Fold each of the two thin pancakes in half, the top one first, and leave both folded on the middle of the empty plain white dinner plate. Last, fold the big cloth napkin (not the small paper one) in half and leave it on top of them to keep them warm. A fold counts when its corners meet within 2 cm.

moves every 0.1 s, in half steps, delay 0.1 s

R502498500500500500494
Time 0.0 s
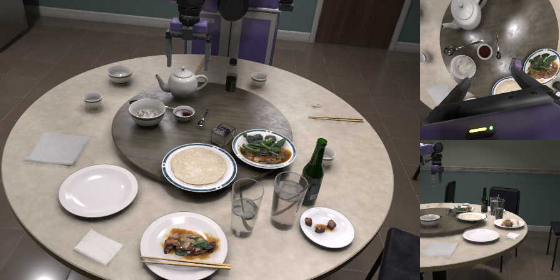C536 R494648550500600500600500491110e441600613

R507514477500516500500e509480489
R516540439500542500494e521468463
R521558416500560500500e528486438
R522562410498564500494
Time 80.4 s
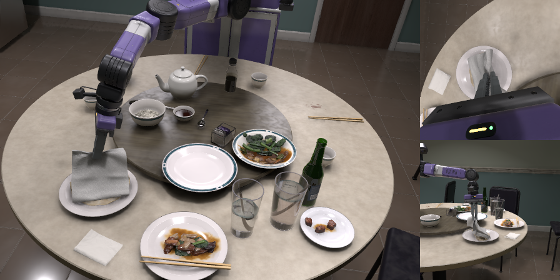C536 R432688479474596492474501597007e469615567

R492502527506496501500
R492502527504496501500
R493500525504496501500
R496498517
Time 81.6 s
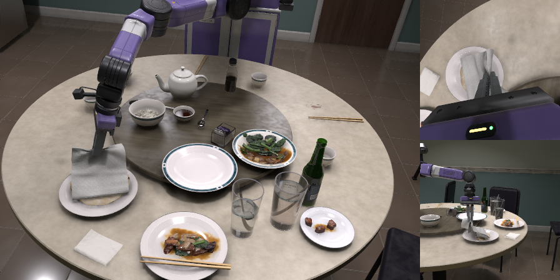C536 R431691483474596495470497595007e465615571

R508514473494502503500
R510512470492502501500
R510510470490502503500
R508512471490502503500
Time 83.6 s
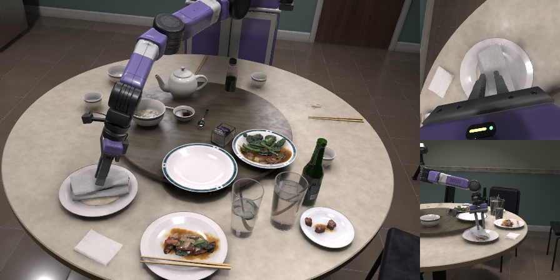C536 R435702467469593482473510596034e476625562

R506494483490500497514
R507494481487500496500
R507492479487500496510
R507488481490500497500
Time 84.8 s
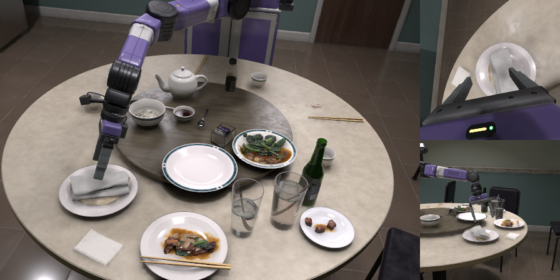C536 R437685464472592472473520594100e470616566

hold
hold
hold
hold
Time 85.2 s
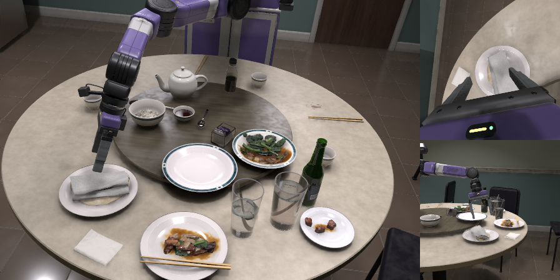C536 R436682465472592474473518595100e469613567

hold
R514470530502498498506
R527446561503498494510
R529442579503498492500
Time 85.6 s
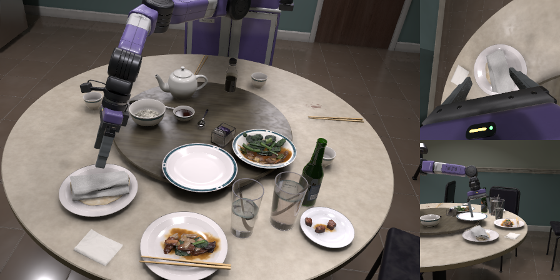C536 R438678470473593475473518595110e467611570

R530454583503498490500
R529462589503498490500
R527470593502498488500
R527474593502498488500
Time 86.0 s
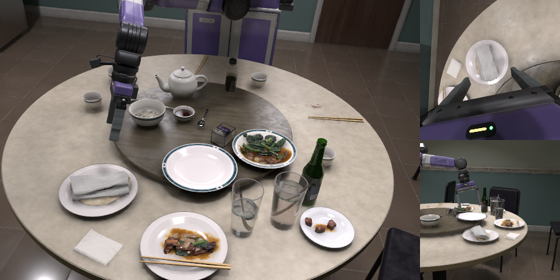C536 R445669490481595475473519594110e451598592

R524474587501498490500
R516484556501500492500
hold
hold
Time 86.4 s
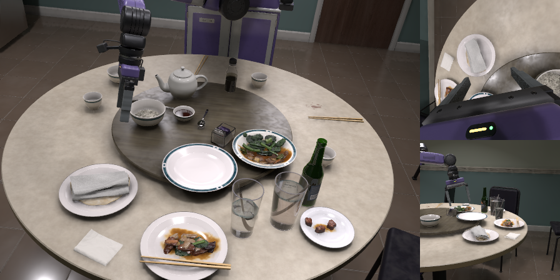C536 R448666502486596475473520594110e446594603

hold
R502496502
hold
hold
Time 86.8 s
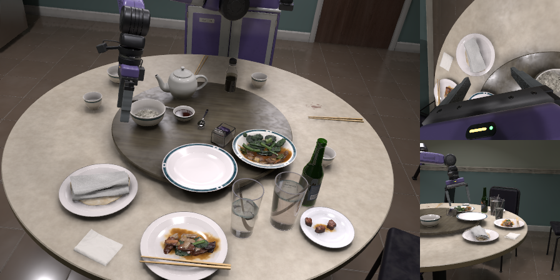C536 R449666502486596476473520594110e446594603

hold
hold
hold
hold
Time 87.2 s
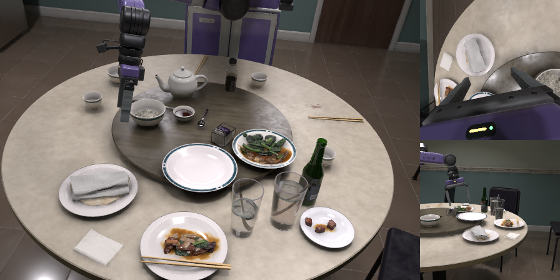C536 R449666502486596476473520594110e446594603

hold
hold
hold
hold
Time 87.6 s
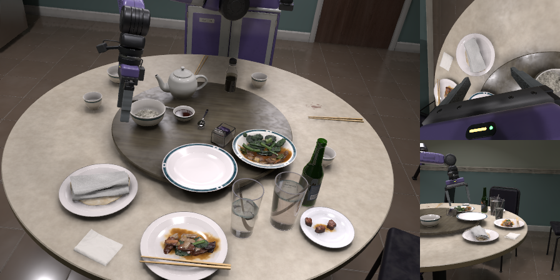C536 R449666502486596476473520594110e446594603

hold
hold
hold
hold
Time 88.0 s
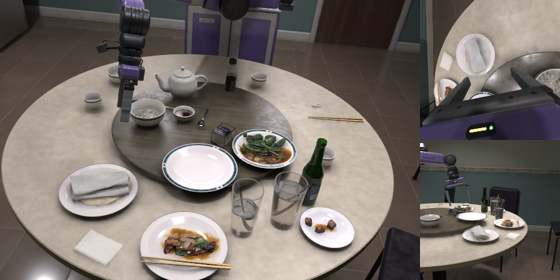C536 R449666502486596476473520594110e446594603

done
